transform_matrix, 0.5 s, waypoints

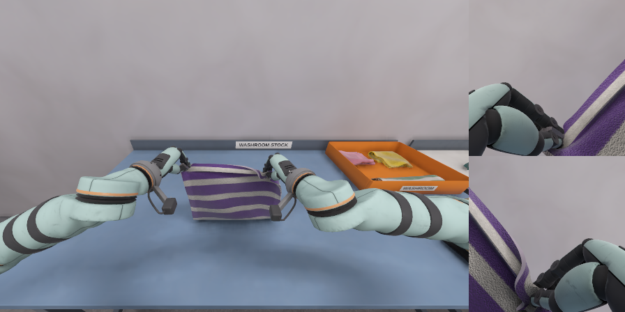R 554 -95 1038, 62 17 -77, 74 21 64, 0, tips 12 33 105, 18 43 106, 2 42 106. L 552 136 1059, 63 -17 -76, -74 19 -65, 0, tips 13 -36 105, 19 -41 105, 3 -40 106. Base. Head 0 20. Camera 201 0 1316, 84 0 -54, 0 -100 0
right matrix: -0.268 0.737 0.621 0.554 0.963 0.206 0.171 -0.095 -0.002 0.644 -0.765 1.038; gripper: 0.000; thumb: 0.012 0.033 0.105; index: 0.018 0.043 0.106; middle: 0.002 0.042 0.106
left matrix: -0.256 -0.736 0.627 0.552 -0.967 0.190 -0.172 0.136 0.008 -0.650 -0.760 1.059; gripper: 0.000; thumb: 0.013 -0.036 0.105; index: 0.019 -0.041 0.105; middle: 0.003 -0.040 0.106
base: 0.000 0.000 0.000
head: 0.000 0.351

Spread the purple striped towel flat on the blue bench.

right matrix: -0.266 0.736 0.622 0.579 0.964 0.207 0.168 -0.099 -0.005 0.644 -0.765 1.038; thumb: 0.019 0.072 0.080; index: 0.014 0.015 0.088; middle: 0.005 0.029 0.097
left matrix: -0.252 -0.726 0.640 0.577 -0.968 0.186 -0.170 0.135 0.004 -0.662 -0.750 1.060; thumb: 0.019 -0.073 0.080; index: 0.014 -0.014 0.089; middle: 0.004 -0.027 0.097
base: -0.025 0.002 0.000
